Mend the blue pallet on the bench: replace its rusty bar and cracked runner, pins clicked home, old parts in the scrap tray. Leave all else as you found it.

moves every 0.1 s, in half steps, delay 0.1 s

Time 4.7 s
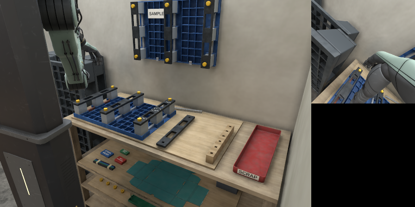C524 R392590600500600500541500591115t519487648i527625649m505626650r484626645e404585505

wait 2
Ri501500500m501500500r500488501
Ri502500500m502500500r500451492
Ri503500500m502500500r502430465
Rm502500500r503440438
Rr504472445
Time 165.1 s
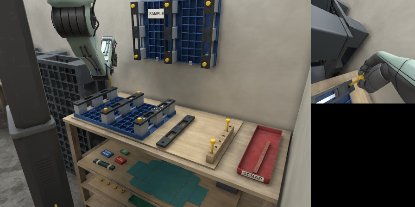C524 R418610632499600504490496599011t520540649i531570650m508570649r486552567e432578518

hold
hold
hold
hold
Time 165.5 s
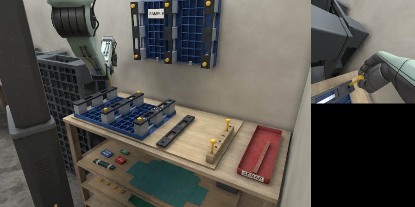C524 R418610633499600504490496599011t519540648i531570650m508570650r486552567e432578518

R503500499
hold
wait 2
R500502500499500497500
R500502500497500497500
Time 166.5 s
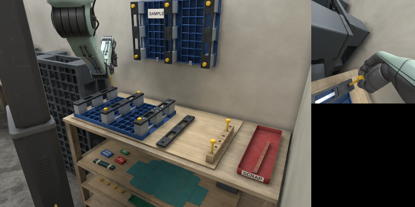C524 R419611633503600501490499599011t519540648i531570650m508570650r486552567e431576520

R500512500
R501510498
R501506498
R500502500
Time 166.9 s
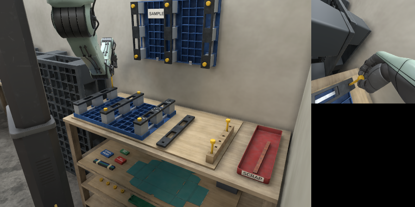C524 R419613633503600501490499599011t519540648i531570650m508570650r486552567e431577519

hold
hold
R500512500
R501526498
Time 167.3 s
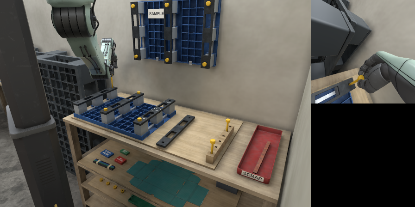C524 R419615633503600501490499599011t519540648i531570650m508570650r486552567e431577519

R501546498
R500562500
R500564500
R500556500
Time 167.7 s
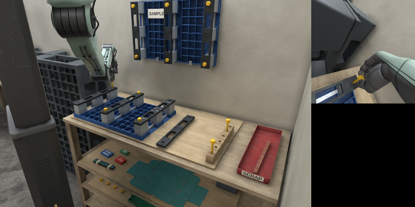C524 R419627633503600501490500599011t519540648i531570650m509570650r486552567e431579517

R501542498
R501530498
R500522500
R500520500
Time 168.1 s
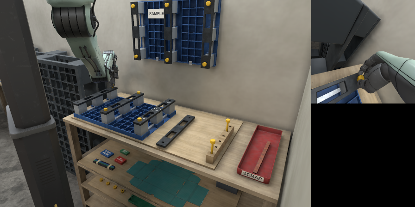C524 R419633633503600501490499599011t519540648i531570650m508570649r486552567e431579517

R500518500
Rt503521493i497488496
hold
R501510498
Rt502516495i498491497m499492497
Rt501506499i499497499m500497499
R501512498t500499500i500501500m500501500
hold
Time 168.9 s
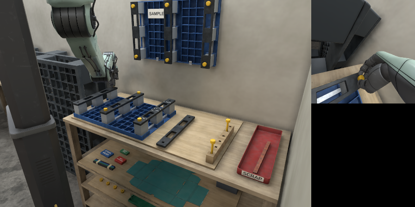C524 R419635633503600502490499599012t519539649i531571650m508570650r486552567e431579517

Ri500501500m500501500
Rt500500499i500501500m500501500
Rt500498500i500503500m500503500
R500502500t500494500i500507500m500509500r500499503
R500496500t500489500i500512500m500513500r500497507
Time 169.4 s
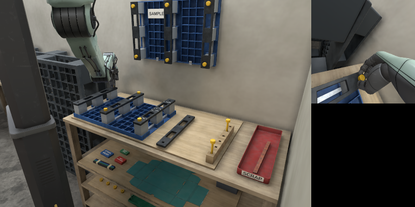C524 R419636633503600501490499599018t519537648i531574650m508573649r486552567e431579517

R500474500t500484500i499515499m500512500r500497508
R502454494t500486500i499512500m500510500r500498508
R513462466499500504500t500492500i500508500m500508500r500500506
R523486444498500506500t500498500m500505500r500500504
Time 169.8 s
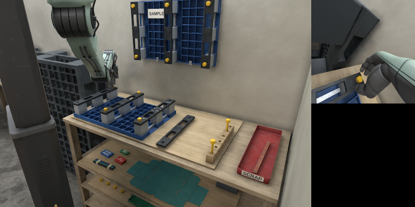C524 R419631632503600501490499599046t519523648i530589649m508587649r487548576e431580516

R520506458499500504500i500501500
R509516486
R500526500
R497532501
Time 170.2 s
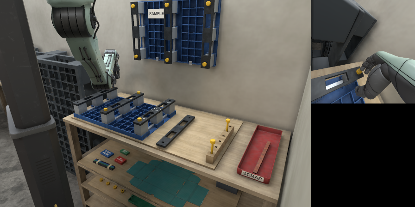C524 R422631624500600501490499599052t519520648i531592650m508592650r487548580e434587510

R501534498
R502538494
R501514496i500501501
R501488496
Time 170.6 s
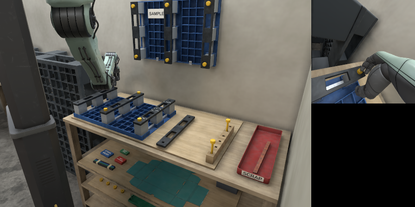C524 R422633625499600503490497599052t519520648i531591649m508592650r487548580e434588509

R501472498
R500464500498500499500
R501476498
R501488498
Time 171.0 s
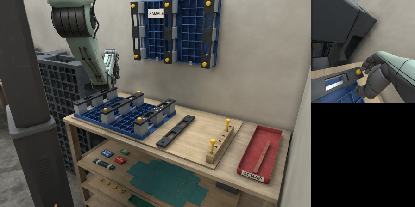C524 R422629625500600501490499599052t519520648i531592650m508592650r487548580e434587510

hold
hold
hold
hold
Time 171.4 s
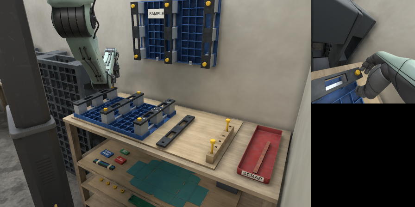C524 R422628625500600500490500599052t519520648i531592650m508592650r487548580e433587510

R501492498t500502500i500498500m500499500
R502486501t501503500
R501484503t501507499i500496499m500497499r500500498
R500484500t500501500i500499500m499500500r500500501
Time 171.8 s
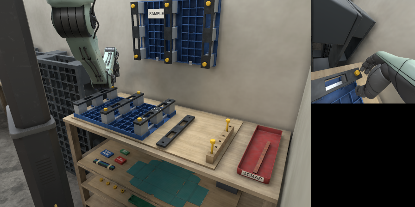C524 R422626624500600500490500599050t519522648i531591650m508591650r487548580e434586511

Rt500498500i500501500m500500501r500500501
Rr500500501
Ri500501500
R500500500
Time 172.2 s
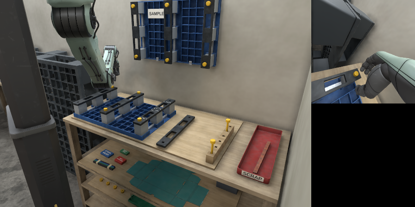C524 R422624624500600500490500599050t519522648i531590650m508591650r487548580e434586511

B499500500
B491500500
B478500500
B466500500
B459500500
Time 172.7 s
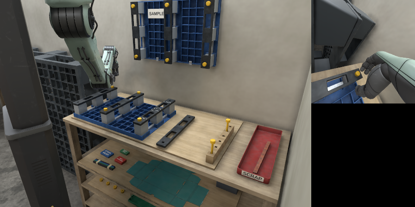C524 R418624621499600500490500599050t519522648i531590650m508591650r487548580e427586506

B460500500
B468500500
B482500500
hold
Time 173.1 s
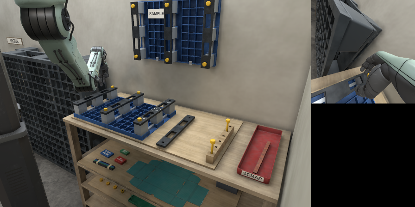C524 R404623612500600501490499599050t520522648i531590650m508591650r487548580e416586499

hold
hold
hold
hold
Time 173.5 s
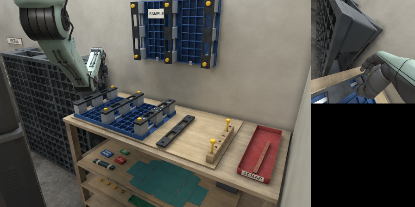C524 R404624612500600500490500599050t520522648i531590650m508591650r487548580e415586498

hold
hold
hold
hold
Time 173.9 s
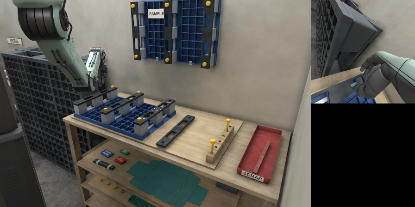C524 R404624612500600500490500599050t520522648i531590650m508591650r487548580e415586498

hold
R505496491
R513494481500502500500
R527496461500506500500
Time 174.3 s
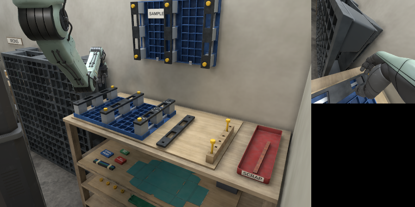C524 R404623611500600500490500599050t520522648i531590650m508591650r487548580e415586498

R539496442500508500500
R549498426500510500500
R554498418498512499500
R555500414497512501500
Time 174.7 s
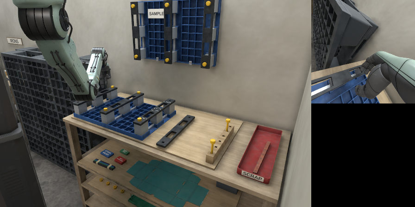C524 R414623597500600501497499600050t520522648i531590650m508591650r487548580e419598484

R557500415497512501500
R557500415498510499500
R558500413498510499500
R558500413498512499500
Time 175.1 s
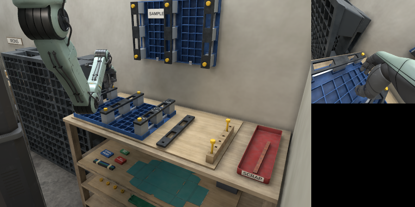C524 R426622578500600502506498600050t520522648i531590650m508591650r487548580e423606469

R557498415498512499500
R557498415496512500500
R557500415496512500500
R557500415498512499500
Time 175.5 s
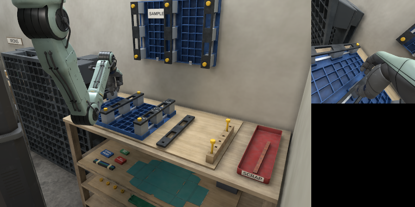C524 R437622561500600501514499599050t520522648i531590650m508591650r487548580e424610458

R558498413498512499500
R558498413498510499500
R557500415498510499500
R559500415498512499500
